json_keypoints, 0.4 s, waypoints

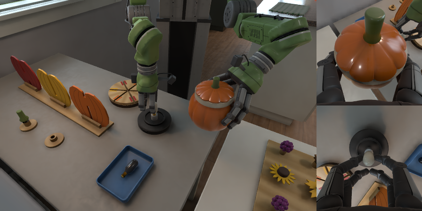R 425 -117 83, 0 0 -100, 100 -1 0, 24, tips 18 -21 147, 18 20 147, -18 7 142, -18 -8 143. L 510 90 172, 29 -63 -72, -90 -43 0, 122, tips 19 70 147, 18 -68 147, -18 -67 147, -18 68 147. Base. Camera 923 -36 528, -75 -7 -66, -9 100 0
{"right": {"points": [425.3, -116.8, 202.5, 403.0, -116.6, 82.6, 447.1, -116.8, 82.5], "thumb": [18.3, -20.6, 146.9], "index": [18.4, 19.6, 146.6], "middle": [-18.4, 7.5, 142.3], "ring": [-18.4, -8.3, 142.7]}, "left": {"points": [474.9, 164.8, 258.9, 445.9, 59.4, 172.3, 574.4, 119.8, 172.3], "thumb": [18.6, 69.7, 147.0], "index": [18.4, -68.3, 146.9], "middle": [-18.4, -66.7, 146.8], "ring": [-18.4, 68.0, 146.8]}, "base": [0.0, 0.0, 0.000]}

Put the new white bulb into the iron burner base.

{"right": {"points": [437.4, -111.3, 203.1, 418.1, -129.1, 83.2, 455.9, -94.5, 83.0], "thumb": [18.3, -23.4, 147.1], "index": [18.4, 23.5, 146.5], "middle": [-18.4, 22.4, 145.6], "ring": [-18.4, -22.3, 146.0]}, "left": {"points": [474.1, 164.9, 260.5, 452.2, 62.6, 174.0, 567.0, 116.7, 174.1], "thumb": [16.4, 50.5, 151.2], "index": [22.4, -20.3, 148.9], "middle": [-14.4, -31.6, 149.8], "ring": [-15.4, 18.0, 147.8]}, "base": [0.1, 0.0, 0.000]}
